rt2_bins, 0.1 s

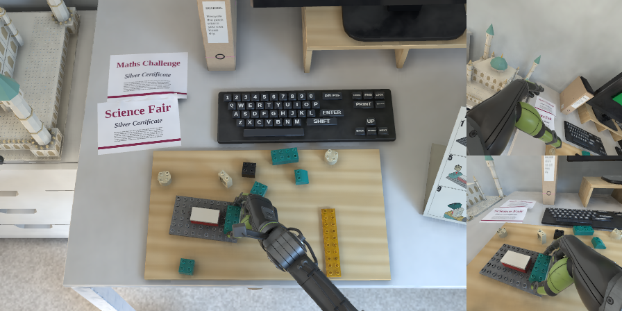R 455 -111 42, 7 59 -80, 99 -13 0, 41, tips 16 7 124, 15 80 125, 7 45 63, -10 42 56, -22 42 51. L 497 328 391, 40 -83 -38, -89 -45 6, 96, tips 15 12 123, 21 -106 124, 4 -106 125, -13 -107 122, -28 -104 102. Base. Camera 5 -183 1395, 41 5 -91, 2 -100 -5

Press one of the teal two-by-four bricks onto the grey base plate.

0 128 128 128 128 128 128 187 128 128 128 128 128 128 128 128 128 128 128 128 128 128 128 128 128 128 128 128 128 0 128 128 128 128 128 128 128 128 128 128 128 128 128 128 128 128 128 128
